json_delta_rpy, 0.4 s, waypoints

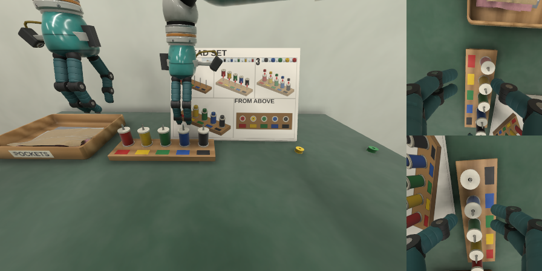R 522 68 121, 0 2 -100, -100 -3 0, 44, tips 0 -31 145, 12 30 147, -12 30 147. L 485 254 162, 1 -1 -100, 100 4 1, 44, tips 0 31 146, 12 -30 146, -12 -30 147. Base. Head 3 32. Camera 198 5 258, 85 5 -53, 5 -100 0

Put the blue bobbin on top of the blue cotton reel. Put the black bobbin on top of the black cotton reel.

{"right": {"position": {"x": -8.9, "y": -18.1, "z": 13.8}, "rotation": {"roll": -0.5, "pitch": 0.0, "yaw": -1.0}, "thumb": {"thumb_x": 0.0, "thumb_y": 0.8, "thumb_z": 0.0}, "index": {"index_x": 0.0, "index_y": 0.1, "index_z": -0.1}, "middle": {"middle_x": 0.0, "middle_y": 0.1, "middle_z": -0.1}}, "left": {"position": {"x": -6.1, "y": 1.7, "z": 0.0}, "thumb": {"thumb_x": 0.0, "thumb_y": 0.3, "thumb_z": -0.1}, "index": {"index_x": 0.0, "index_y": -0.6, "index_z": -0.1}, "middle": {"middle_x": 0.0, "middle_y": -0.6, "middle_z": 0.0}}, "base": {"forward": 0.0, "left": 0.2, "turn_left": 0.0}}
